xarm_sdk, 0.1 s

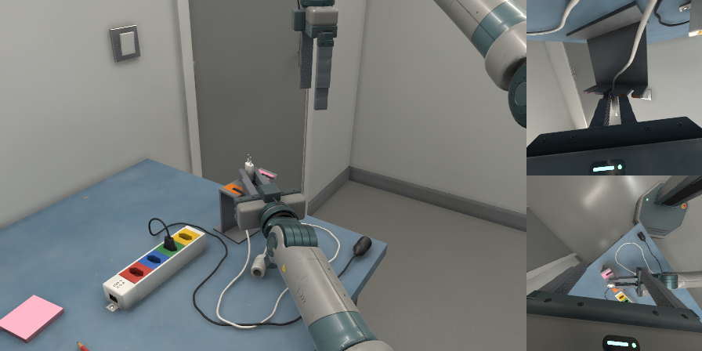R 402 -484 313, 0 0 -100, 0 100 0, 128. L 535 -477 134, 19 -98 0, 98 19 0, 18. Camera 602 340 577, -11 -87 -48, -99 12 0
right.set_servo_cartesian([402.5, -484.0, 312.7, 179.9, -0.1, -180.0])
right.set_gripper_position(850)
left.set_servo_cartesian([535.1, -477.4, 134.4, 18.5, 89.8, -60.5])
left.set_gripper_position(120)

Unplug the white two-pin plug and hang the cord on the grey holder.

right.set_servo_cartesian([402.5, -483.9, 312.7, 180.0, -0.1, -180.0])
left.set_servo_cartesian([535.3, -477.5, 134.2, 13.7, 89.8, -65.3])
left.set_gripper_position(185)
